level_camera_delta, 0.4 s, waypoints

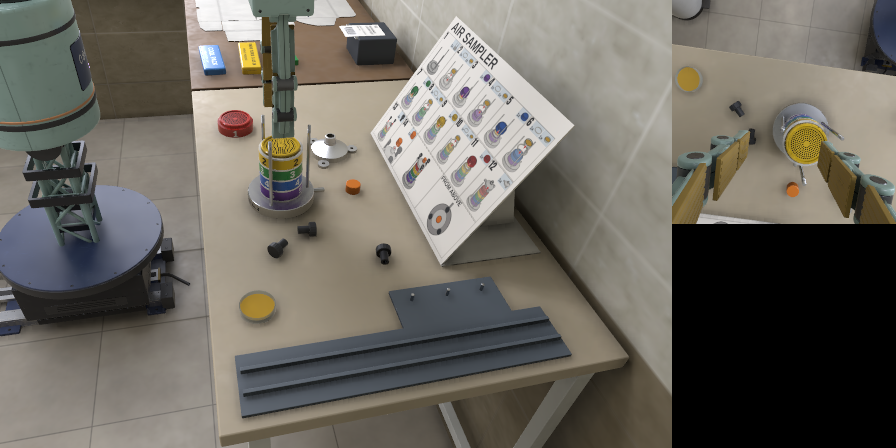R -64 416 738, 0 100 0, -24 0 97, 86. Base. Camera 632, 4 66 75, 100 -7 0

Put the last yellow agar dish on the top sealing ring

R491572349500500500482 B500500500
